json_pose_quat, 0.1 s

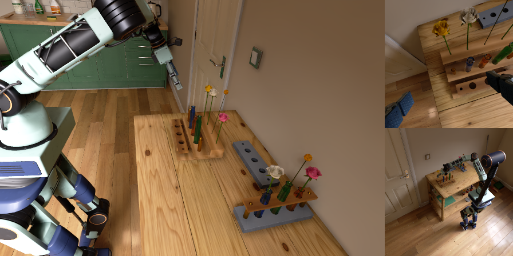R 510 353 1083, 47 2 -88, 5 -100 0, 138. Base. Camera 417 -568 1491, 16 80 -58, 99 -13 9
{"arm": {"position": [0.510, 0.353, 1.083], "rotation": [0.004, -0.970, -0.024, -0.243], "gripper": 0.138}, "base": [0.000, 0.000, 0.000]}

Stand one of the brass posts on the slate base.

{"arm": {"position": [0.510, 0.354, 1.083]}, "base": [0.021, -0.024, 0.036]}
